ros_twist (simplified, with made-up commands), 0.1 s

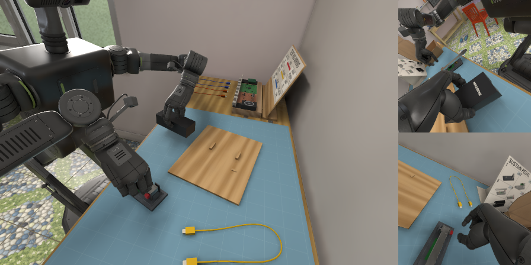R 489 -179 99, 1 10 -99, 98 -22 -2, 9, tips 15 30 124, 15 64 125, 6 43 74, -10 40 66, -21 39 59. L 406 127 92, 0 0 -100, 16 99 0, 51, tips 15 -11 125, 24 -78 125, 7 -78 126, -10 -43 56, -22 -42 51. Base. Camera 725 -391 495, -30 73 -61, 91 42 5

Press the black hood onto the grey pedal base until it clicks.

right_twist: {linear: {x: -0.021, y: -0.159, z: 0.170}, angular: {x: 0.00, y: 0.00, z: 0.00}}
right_gripper: {position: 0.009}
right_thumb: {thumb_x: 0.000, thumb_y: 0.000, thumb_z: 0.000}
right_index: {index_x: 0.000, index_y: 0.000, index_z: 0.000}
right_middle: {middle_x: 0.000, middle_y: 0.000, middle_z: 0.000}
right_ring: {ring_x: 0.000, ring_y: 0.000, ring_z: 0.000}
right_little: {little_x: 0.000, little_y: 0.000, little_z: 0.000}
left_twist: {linear: {x: 0.037, y: -0.228, z: 0.013}, angular: {x: 0.00, y: 0.00, z: 0.00}}
left_gripper: {position: 0.037}
left_thumb: {thumb_x: 0.000, thumb_y: 0.000, thumb_z: 0.000}
left_index: {index_x: 0.000, index_y: 0.000, index_z: 0.000}
left_middle: {middle_x: 0.000, middle_y: 0.000, middle_z: 0.000}
left_ring: {ring_x: 0.000, ring_y: 0.000, ring_z: 0.000}
left_little: {little_x: 0.000, little_y: 0.000, little_z: 0.000}
cmd_vel: {linear: {x: 0.000, y: 0.000}, angular: {z: 0.00}}
